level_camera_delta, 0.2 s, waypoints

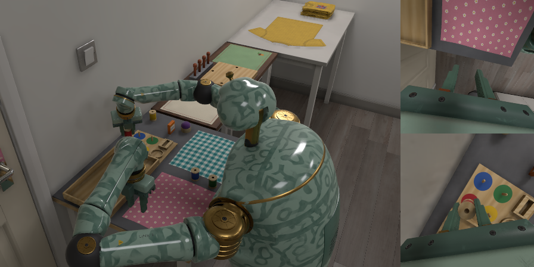R -280 928 1235, -9 95 30, 96 0 29, 30. L -179 872 795, 0 100 -1, 89 -1 -46, 36. Base. Camera 1004, 1 60 80, 100 -1 0

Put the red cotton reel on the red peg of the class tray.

R501513501500500500490 L500500500 B500500500
